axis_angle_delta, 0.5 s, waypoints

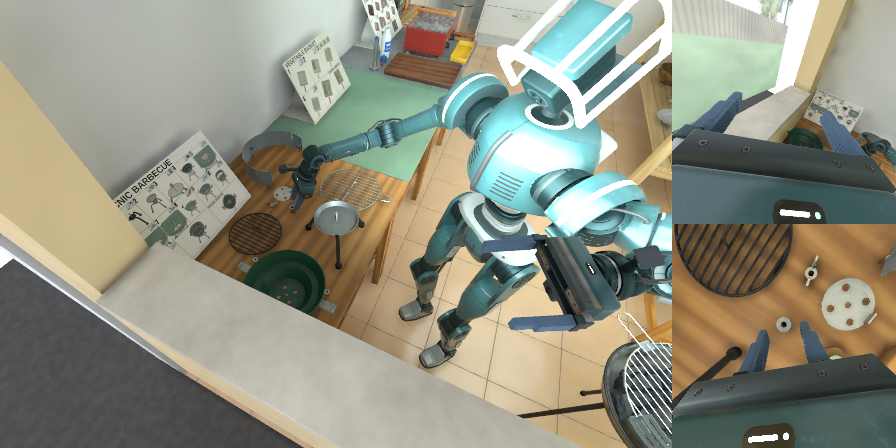R 571 -365 51, 40 0 -92, 2 -100 1, 43. L 394 320 530, 95 -30 -7, -30 -95 1, 110. Base. Camera 692 451 941, -20 -59 -78, -95 33 0

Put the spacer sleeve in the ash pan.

right position: 1.5 0.0 -3.4; rotation: 0.40 -0.42 0.81 0.4
left position: 0.0 0.0 0.0
base: 0.0 0.0 0.0
